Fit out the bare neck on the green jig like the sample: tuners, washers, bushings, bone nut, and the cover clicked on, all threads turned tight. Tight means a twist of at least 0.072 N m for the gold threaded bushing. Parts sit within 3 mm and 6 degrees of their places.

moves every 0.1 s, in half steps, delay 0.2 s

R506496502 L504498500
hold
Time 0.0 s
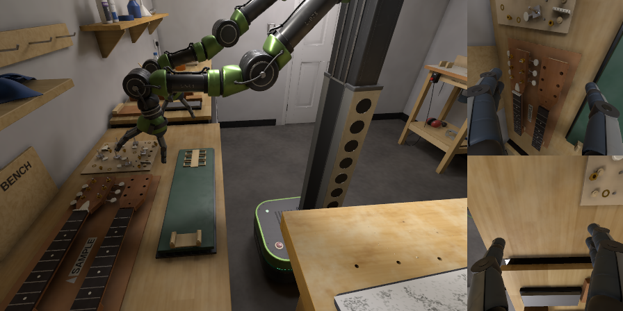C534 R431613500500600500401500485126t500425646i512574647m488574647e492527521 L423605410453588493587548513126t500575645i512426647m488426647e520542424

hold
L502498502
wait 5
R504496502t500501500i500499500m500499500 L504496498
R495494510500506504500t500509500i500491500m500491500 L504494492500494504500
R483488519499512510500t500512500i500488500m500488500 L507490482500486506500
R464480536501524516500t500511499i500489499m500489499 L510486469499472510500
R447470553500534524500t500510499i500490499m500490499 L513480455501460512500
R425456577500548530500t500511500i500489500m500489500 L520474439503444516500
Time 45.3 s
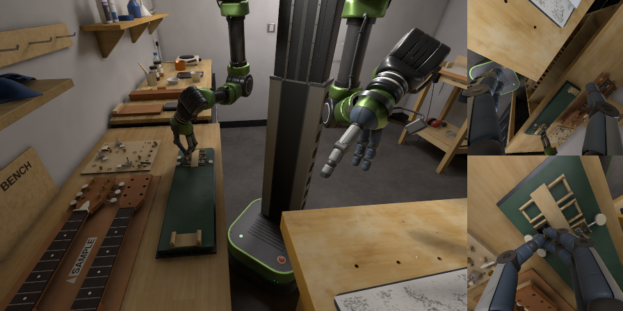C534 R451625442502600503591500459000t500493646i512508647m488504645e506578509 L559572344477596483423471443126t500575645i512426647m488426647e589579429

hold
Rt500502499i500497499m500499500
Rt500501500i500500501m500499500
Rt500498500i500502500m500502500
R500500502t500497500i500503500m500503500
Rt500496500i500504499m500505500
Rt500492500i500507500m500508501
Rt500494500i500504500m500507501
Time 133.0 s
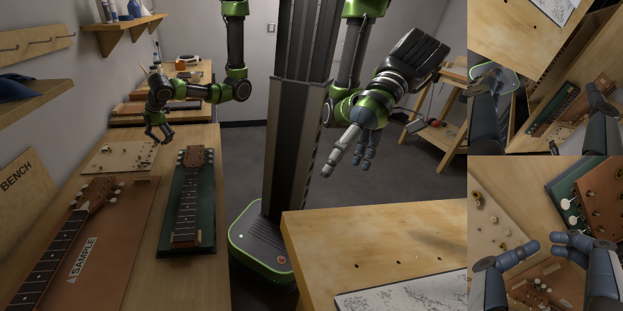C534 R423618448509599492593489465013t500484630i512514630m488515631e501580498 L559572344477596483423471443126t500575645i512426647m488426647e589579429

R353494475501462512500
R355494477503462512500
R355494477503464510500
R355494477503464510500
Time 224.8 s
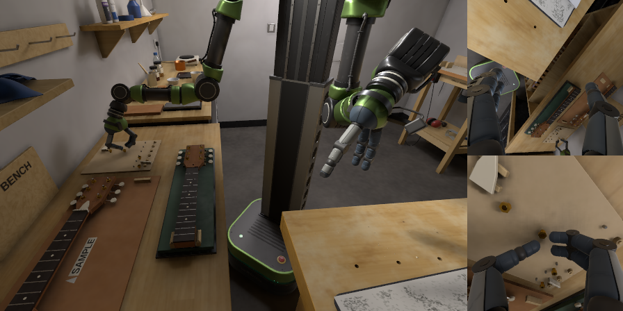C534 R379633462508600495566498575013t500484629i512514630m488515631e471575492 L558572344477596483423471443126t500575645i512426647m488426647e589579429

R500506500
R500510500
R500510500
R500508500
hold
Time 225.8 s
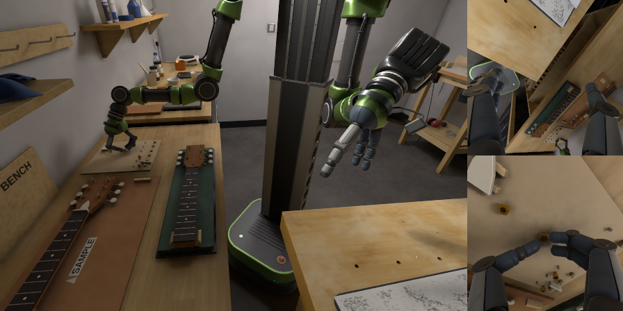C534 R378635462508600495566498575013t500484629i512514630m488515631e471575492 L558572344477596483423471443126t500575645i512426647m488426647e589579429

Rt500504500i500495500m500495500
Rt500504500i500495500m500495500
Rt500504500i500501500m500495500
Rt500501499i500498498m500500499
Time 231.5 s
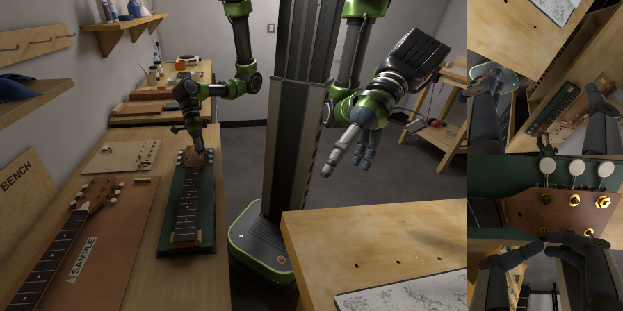C534 R467622435512599502476501597001t500490629i512509631m488506630e515576514 L559572344477596483423471443126t500575645i512426647m488426647e589579429

R502508502
R500510502
R500510502
R502510504
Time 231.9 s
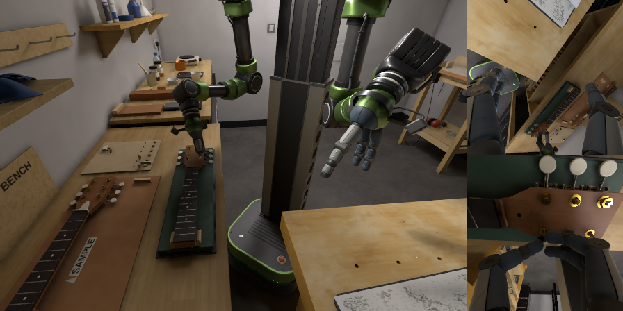C534 R467623435512599502476501597001t500489630i512508630m488506630e516576514 L559572344477596483423471443126t500575645i512426647m488426647e589579429

R500500502
R500498502
hold
Rt500504498i500497499
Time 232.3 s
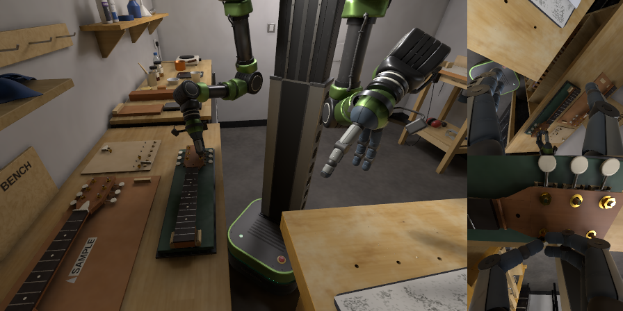C534 R467624435512599502476501597001t500489630i512508630m488506630e516576514 L559572344477596483423471443126t500575645i512426647m488426647e589579429

hold
hold
hold
R500498504494500498500
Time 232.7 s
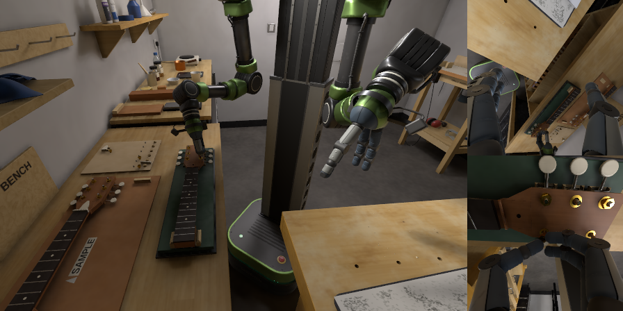C534 R467623435512599502476501597001t500489630i512509631m488506630e516576514 L559572344477596483423471443126t500575645i512426647m488426647e589579429

R500498504486500493500
R500500506479500491500
R500500506475500490500
R500502506480500493500
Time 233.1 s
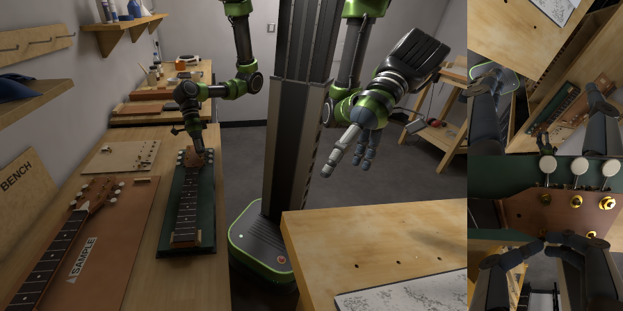C534 R467623435514599497477507597001t500490630i512509631m488506630e517576514 L559572344477596483423471443126t500575645i512426647m488426647e589579429

R500504504
R502506502
R502508502500500500500
R502508502504500502500
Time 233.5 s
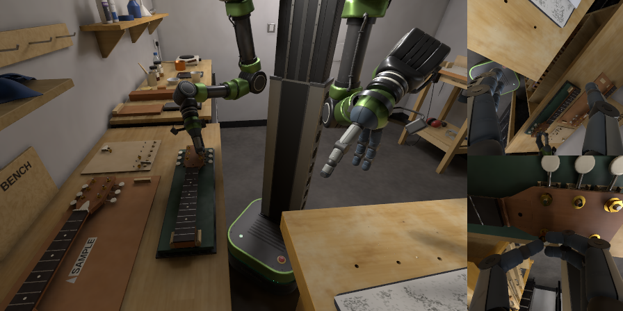C534 R467624436517598488477515596001t500490630i512509631m488506630e520575513 L559572344477596483423471443126t500575645i512426647m488426647e589579429

R502508502506500502500
R502506502508500502500
R502506502510500505500
hold
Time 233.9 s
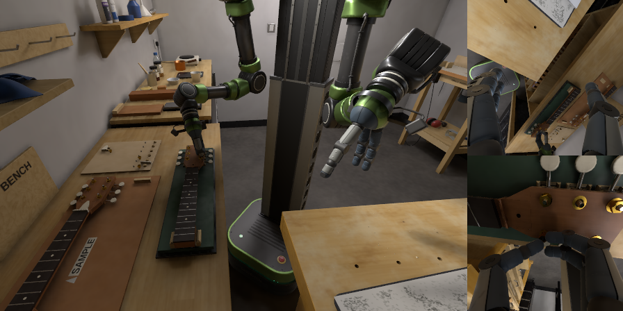C534 R467625436517598490477513596001t500490630i512509631m488506630e520575514 L559572344477596483423471443126t500575645i512426647m488426647e589579429

hold
hold
hold
Ri500497499
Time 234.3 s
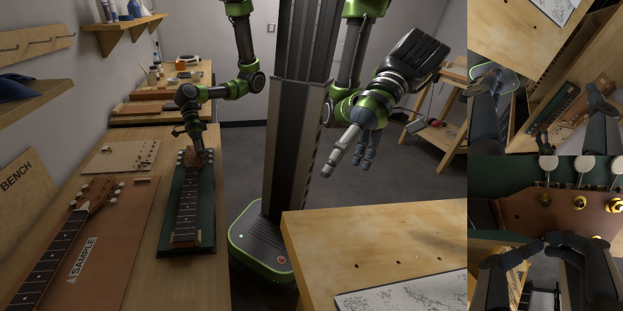C534 R467626436515599494477509597001t500490630i512509631m488506630e519576514 L559572344477596483423471443126t500575645i512426647m488426647e589579429

Rt500501499i500499500
Rt500499500i500501500
Rt500498500i500502500m500502500
Rt500496500i500504500m500504500
Rt500495500i500505500m500505500
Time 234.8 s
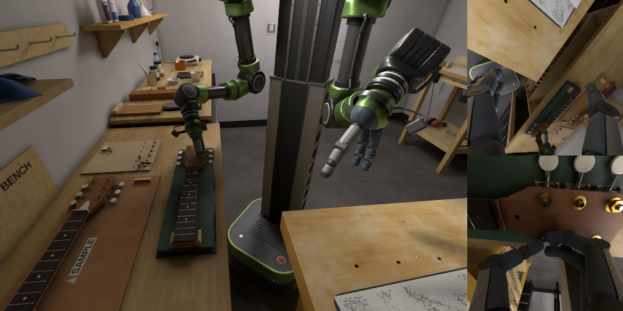C534 R467626436515599494477509597001t500489630i512509631m488506630e519576514 L559572344477596483423471443126t500575645i512426647m488426647e589579429

Rm500507501
hold
Rt500500499
hold
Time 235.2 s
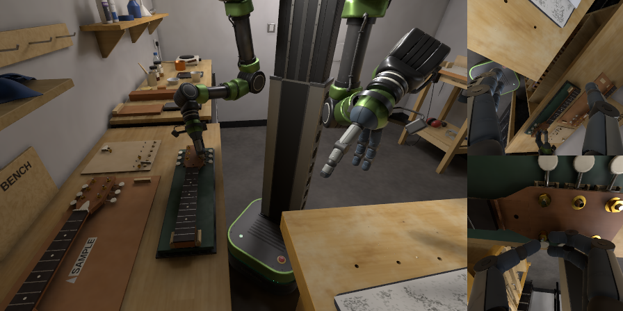C534 R467626436515599494477509597011t500484630i512514631m488511630e519576514 L559572344477596483423471443126t500575645i512426647m488426647e589579429

R500498500m500501500
R498484502
R492464503500502500500
R461458512502510500500
R423464521504520500500
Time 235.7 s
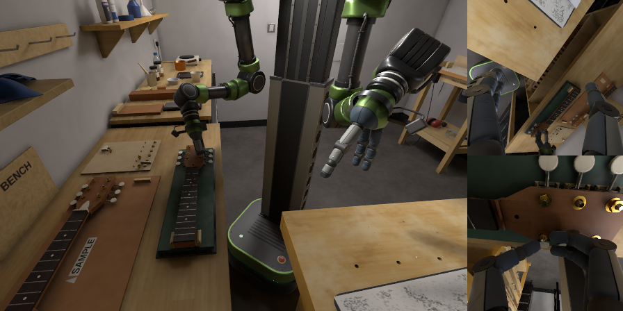C534 R467625436515599494477509597013t500485629i512514631m488514631e519576514 L559572344477596483423471443126t500575645i512426647m488426647e589579429

R388476529506528500500
R370486534506534500500
R363492535506536500500
R361496537506536500500
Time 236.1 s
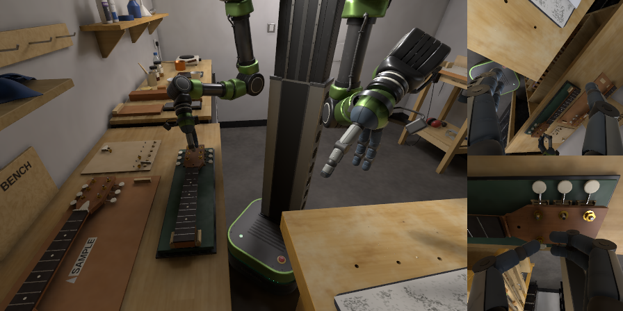C534 R455619439514599494487508599013t500485629i512514631m488514631e514578506 L559572344477596483423471443126t500575645i512426647m488426647e589579429

R361496537506536502500
R361496537506536502500
R361494537506538502500
R362494535506538502500
